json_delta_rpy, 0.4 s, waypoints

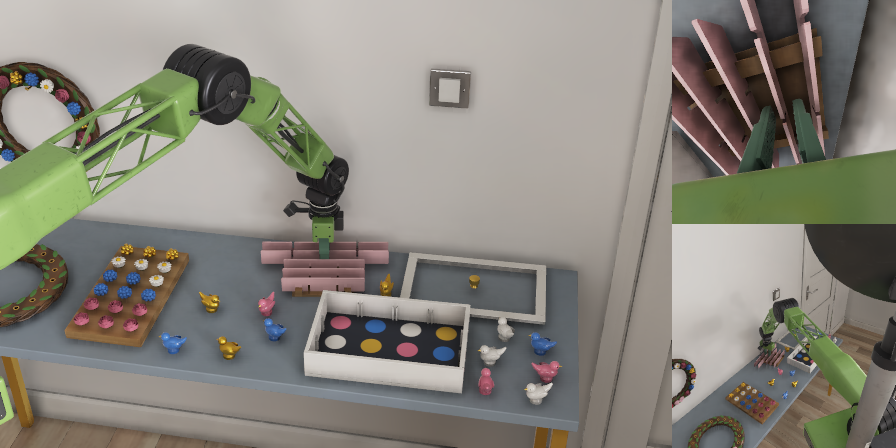R 1056 136 17, 0 1 -100, 72 70 1, 24. Base. Camera -164 -1198 1339, 57 60 -56, 72 -69 -2

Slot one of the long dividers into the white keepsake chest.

{"arm": {"position": {"x": -0.8, "y": -0.5, "z": -0.1}, "grip": 0.01}}
